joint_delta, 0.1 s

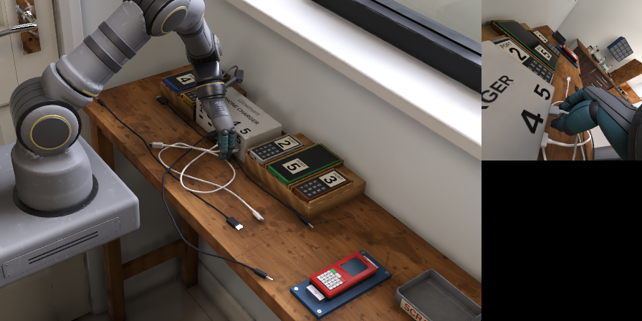R joints 14 44 36 103 124 -80 -22, 429 -1 833, -2 -5 -100, -30 -95 5, 4, tips 12 31 104, 18 48 105, 3 48 105. Torso joints 530. Base. Camera -267 -941 1689, 50 63 -60, 81 -59 5

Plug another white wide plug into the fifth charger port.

R495515496468517481510501t500499501i501501500m500500501 B500500500
